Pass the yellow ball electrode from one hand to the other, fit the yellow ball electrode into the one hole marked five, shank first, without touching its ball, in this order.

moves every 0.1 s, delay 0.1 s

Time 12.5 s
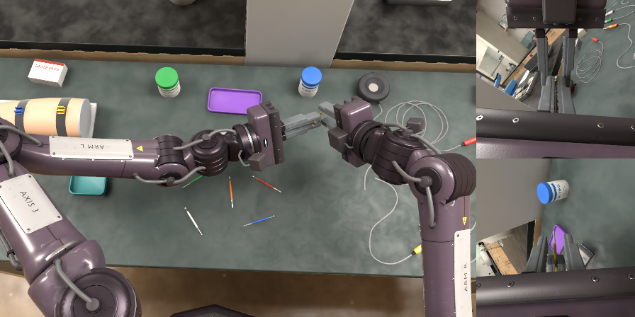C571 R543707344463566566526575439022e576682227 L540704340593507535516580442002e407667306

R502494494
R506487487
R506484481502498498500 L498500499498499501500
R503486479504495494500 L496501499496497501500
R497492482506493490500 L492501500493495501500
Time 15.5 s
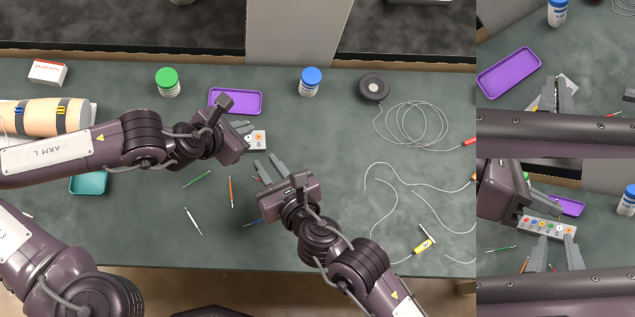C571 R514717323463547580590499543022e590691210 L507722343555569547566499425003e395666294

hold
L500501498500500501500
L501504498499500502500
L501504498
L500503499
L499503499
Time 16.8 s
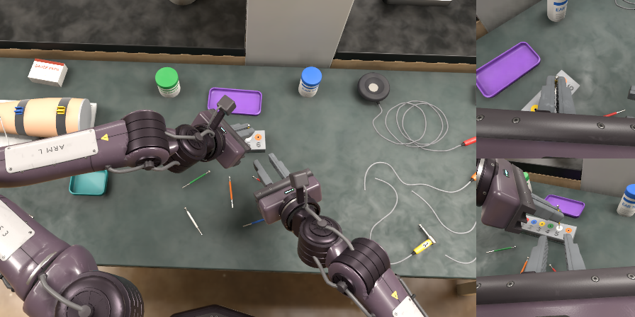C571 R514717323462547580590500543022e590691210 L507726343554570547566500425003e396666295

L500505499
L500505499
L500504498
L500503498
hold
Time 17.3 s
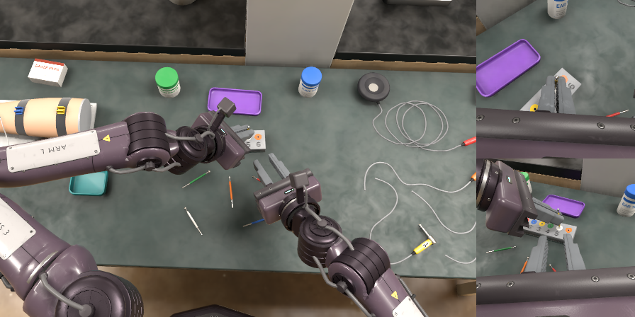C571 R514717323462547580590500543022e590691210 L507728343554570547566500425003e397666295

hold
R500500499 L500500498500500501537
hold
hold
hold
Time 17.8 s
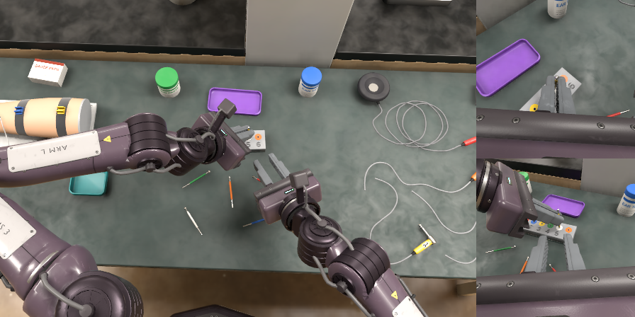C571 R514718323462547580590500543022e590691210 L507728343553570547566501425003e397666296

hold
hold
L500499499
hold
R501498497 L498496497
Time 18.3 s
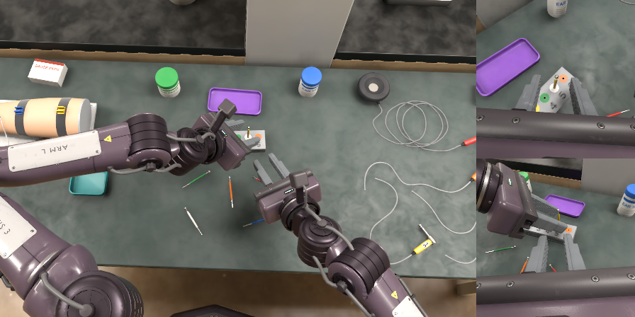C571 R514717323462547580590500543022e590691210 L507728343553571547566501425040e397666296

R502496494 L494491493
R503494491 L489484489e491505486
R504493488 L485477486
R505492487 L484473486
R505492488 L486471487
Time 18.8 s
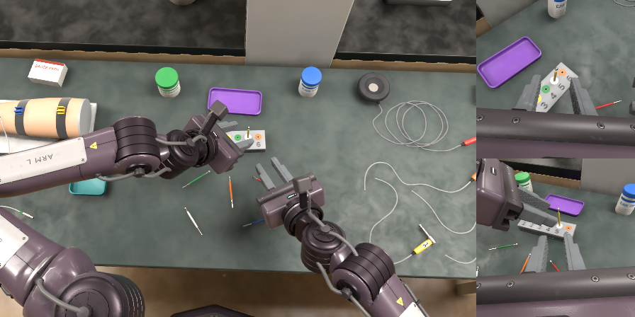C571 R515716320462547580590500543022e592691207 L503722339553570547566501425040e392667289

R505495490 L490476490
R503497494 L494486495
R501498497 L497493498
R500498497 L497495499e501512500
R501498497 L496495498e504529501
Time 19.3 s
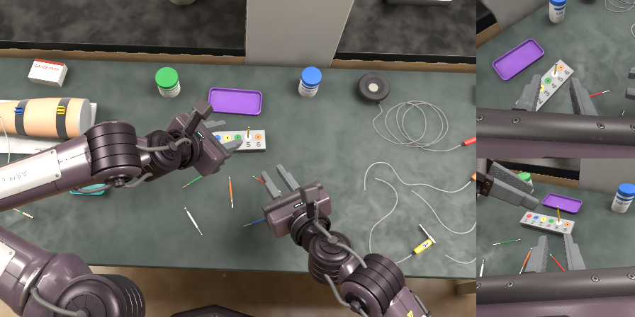C571 R517713316462547580590500543022e594690204 L498712335553570547566501425040e389668283

R501497496 L498494496e508537504
L501495496e507527506
Le504510505
hold
L500499499500500500500
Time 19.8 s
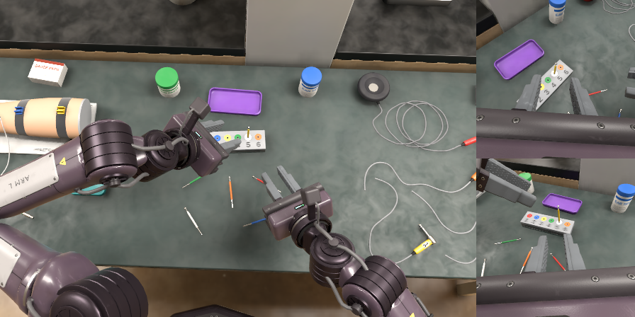C571 R518713315462547580590500543022e595689203 L497710334553570547566500425040e392682284

hold
hold
hold
hold
hold
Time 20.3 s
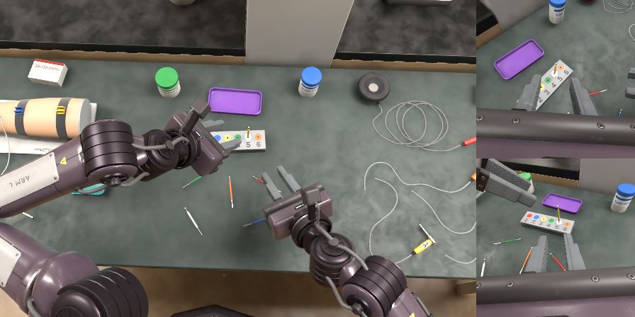C571 R518713315462547580590500543022e595689203 L497710334553570547566500425040e392682284

hold
hold
hold
hold
hold
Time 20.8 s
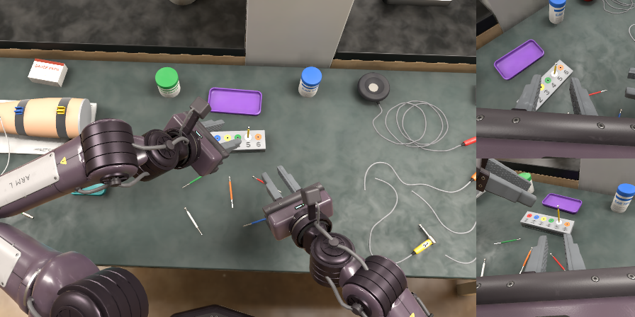C571 R518713315462547580590500543022e595689203 L497710334553570547566500425040e392682284

done
